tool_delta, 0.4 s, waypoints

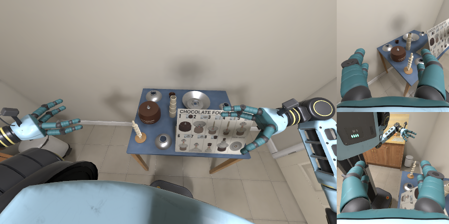R 210 312 167, -97 20 -17, -18 -3 98, 112, tips 19 -66 131, 19 66 131, -19 66 131, -19 -66 131. L -388 356 253, 58 31 75, 77 10 -63, 112, tips 19 66 131, 19 -66 131, -19 -66 131, -19 66 131. Base. Camera 1502, 0 80 60, 100 0 0

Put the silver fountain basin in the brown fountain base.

R500500499 L501500501 B531471601
